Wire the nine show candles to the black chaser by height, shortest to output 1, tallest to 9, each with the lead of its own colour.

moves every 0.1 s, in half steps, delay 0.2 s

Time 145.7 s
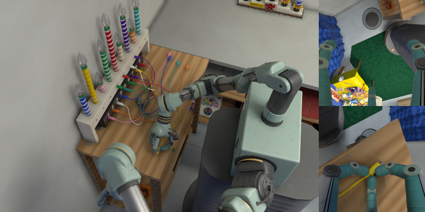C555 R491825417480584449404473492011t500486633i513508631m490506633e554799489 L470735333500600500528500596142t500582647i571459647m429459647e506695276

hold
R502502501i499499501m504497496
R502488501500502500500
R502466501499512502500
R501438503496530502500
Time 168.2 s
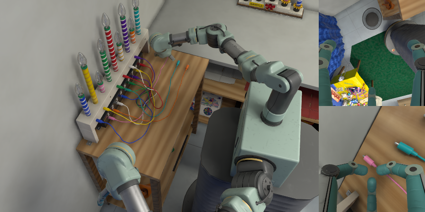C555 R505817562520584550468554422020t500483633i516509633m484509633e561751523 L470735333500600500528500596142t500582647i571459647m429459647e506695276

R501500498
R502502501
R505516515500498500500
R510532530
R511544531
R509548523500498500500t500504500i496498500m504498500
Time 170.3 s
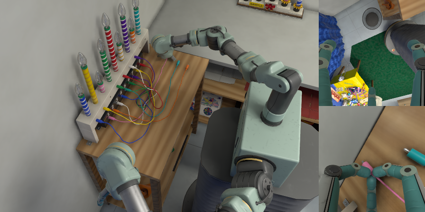C555 R507822566519584552472555421006t500488631i509505632m490505632e563753523 L469736334500600500528500596142t500582647i571459647m429459647e506695276

R491396364508436498500t500503499i494497496m507497496
R477408346507440500500t500504498i493496495
R462424339507446500500t500505498i492496495m508496495
R451436334507450500500t500504498i491497494m509496494
R441446331504452500500i490496494m510496494
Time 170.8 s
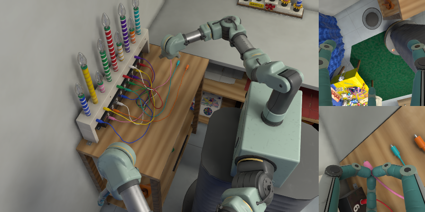C555 R507802547496581559504559419004t500490630i509503632m491504631e576745528 L470735333500600500528500596142t500582647i571459647m429459647e506695276

R434454331504454500500t500504499i489496493m511496493
R427460334504456500500t500504498
R422468335506458502500i488496492m511495492
R415474338505458503500t500504498
R411480340505456503500
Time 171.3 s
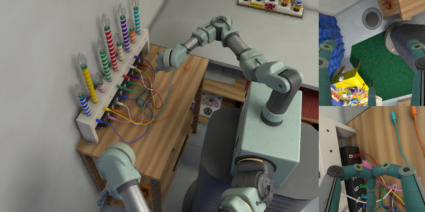C555 R495791515477579557529562427002t500492630i509503632m491503632e563742525 L470735333500600500528500596142t500582647i571459647m429459647e506695276

R404488345505452503500i488495491m512495492
R399494349504450505500
R388504359504444505500
R382514372503436507500
R385522404505432508500
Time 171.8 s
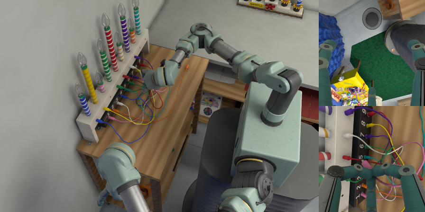C555 R476787484459576551548565441002t500493630i509503633m491503633e540742512 L470735333500600500528500596142t500582647i571459647m429459647e506695276

R393528437505430508500
R413526473505446508500
R434522496503464507500
R459516505501480506500
R480510506
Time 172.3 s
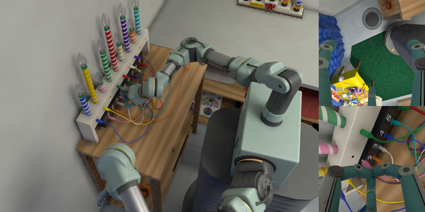C555 R454791465440573531565568467002t500492630i509503633m491503633e532753503 L470736333500600500528500596142t500582647i571459647m429459647e506695276

hold
hold
hold
hold
R494502506502496504500
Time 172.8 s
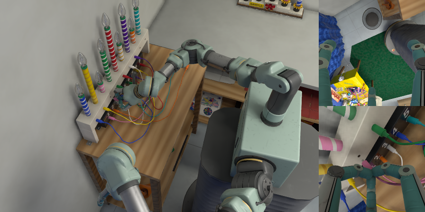C555 R448792466436572526567569473002t500492630i509503633m491503633e533755503 L470735333500600500528500596142t500582647i571459647m429459647e506695276

R487504509503494507500
R483504513503494507500
R481502512
R480500513
R478500512
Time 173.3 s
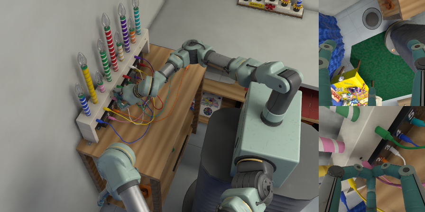C555 R446793467433570525565571476002t500492630i509503633m491503633e533756503 L470735333500600500528500596142t500582647i571459647m429459647e506695276

R474500515
R472500515
R475500513
hold
hold
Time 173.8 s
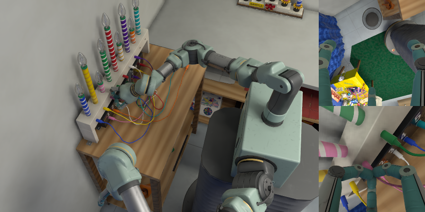C555 R443793468433570525566572476001t500494629i509505632m491505633e533756503 L470735333500600500528500596142t500582647i571459647m429459647e506695276

hold
hold
hold
R494500506i488492493
R503500502500500500500t500499501i492495495m508495495
R507500500t500493503i500499499m500499498
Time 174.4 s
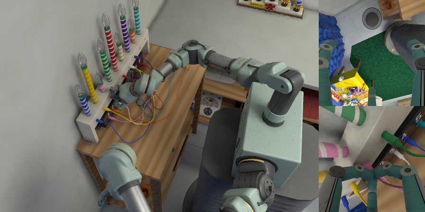C555 R443792468433570525566571476002t500495628i509506632m491506632e532756503 L470735333500600500528500596142t500582647i571459647m429459647e506695276

R510496499500502500500t500489504i505503500m494503500
R526486500500508500500t500488504i506504501m493504501
R546474505498518499500t500489504i507504501m493504501
R578470526498538496500t500496501i503502501m497502501
R602470552495558492500t500500501
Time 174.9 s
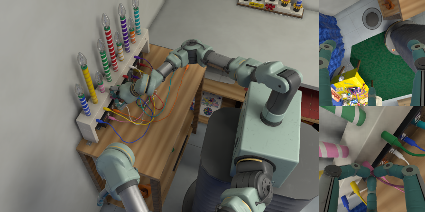C555 R444792468433570525566571475013t500485632i512507632m488507632e533755503 L469736333500600500528500596142t500582647i571459647m429459647e506695276

R619484582494570491500t500502500
R625494602494572491500
R625508617495568492500
R625518624495564492500
R622526629494562494500
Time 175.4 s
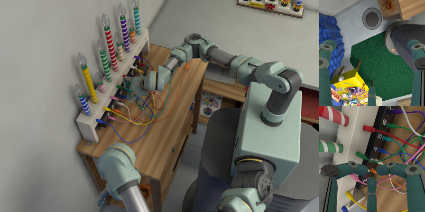C555 R462788479448573543556568452020t500482633i515509633m484509633e537750508 L470735333500600500528500596142t500582647i571459647m429459647e506695276

R618532631493560496500
R616538632493558496500
R613542632493556496500
R610550633492556495500
R606554633490558496500
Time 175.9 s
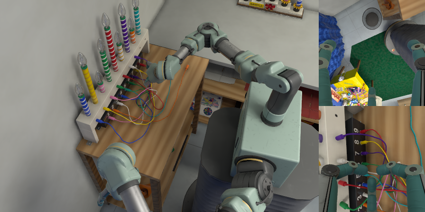C555 R486792504471577557534564431020t500483633i515509633m484509633e552745520 L470735333500600500528500596142t500582647i571459647m429459647e506695276

R602564630489562498500
R596570629491566499500
R588578619491572499500
R574582603490572501500
R554574576493560500500
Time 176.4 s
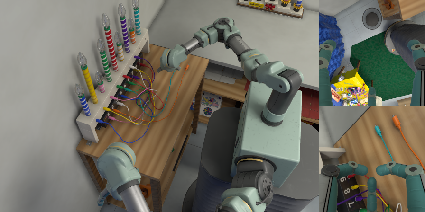C555 R506803529496581558505558419020t500483633i515509633m484509633e571746527 L470735333500600500528500596142t500582647i571459647m429459647e506695276

R534560547494544501500
R518538523497526501500
hold
R503508502
hold
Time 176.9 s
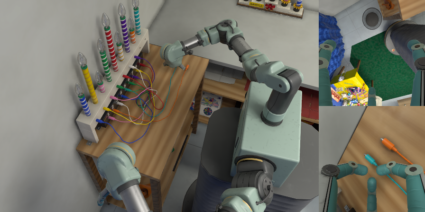C555 R517816544517584551474554420020t500483633i515509633m484509633e574750527 L470735333500600500528500596142t500582647i571459647m429459647e506695276

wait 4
R499500497
hold
hold
R501502498
R501502498
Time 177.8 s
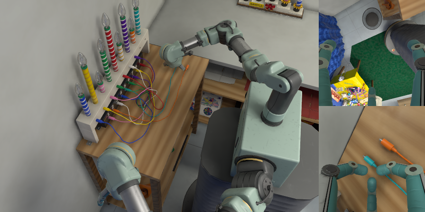C555 R517817544518584551472554421020t500483633i515509633m484509633e573750527 L470735333500600500528500596142t500582647i571459647m429459647e506695276

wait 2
R508518514502500501500
R514534530502498501500
R515546533
R512548526t500504500i496498500m504498500
R506538513t500505500i496497500m505497500
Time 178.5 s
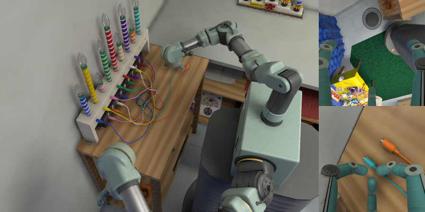C555 R518820546518584551472554421020t500483633i515509633m484509633e574751527 L470735333500600500528500596142t500582647i571459647m429459647e506695276

R503524507t500505500i496497500
R502512501t500502500i496497500m505497500
Rt500499500i499500500m505497500
Rt500501499i497499498m502499498
Rt500504498i495498496m505498496
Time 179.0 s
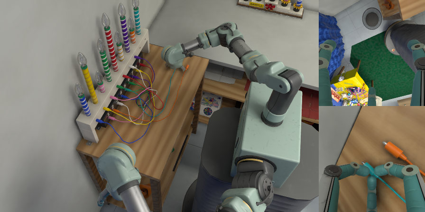C555 R519824549517584552473555421011t500486633i512507634m489506634e575753526 L470735333500600500528500596142t500582647i571459647m429459647e506695276

Rm504498496
Ri495497497
Rt500503500
hold
hold
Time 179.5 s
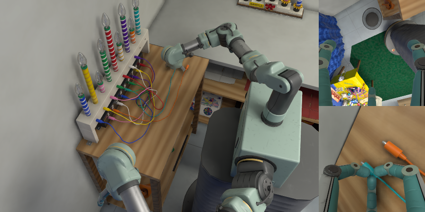C555 R518825549517584552473555421009t500488630i511506633m489506633e574753526 L470736333500600500528500596142t500582647i571459647m429459647e506695276

R504496500
R506478502500496500500
R507450500503480499500
R507422497506462499500i496498497m505498497
R507400497507446500500t500502500i495498497m506497497
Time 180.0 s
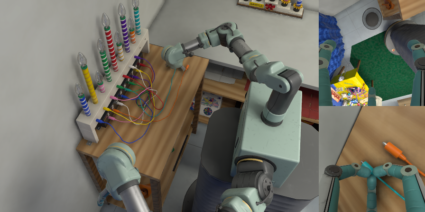C555 R519823549517584552474555421006t500488631i510505632m491505632e575753526 L470736333500600500528500596142t500582647i571459647m429459647e506695276

R504388498508436498500t500502499i494497496m507497496
R497388501510432499500t500503499i493497496m507497495
R489392503510430499500t500504498i492497495m508497495
R480402506511430502500
R470414510510428504500i492497495m508497495
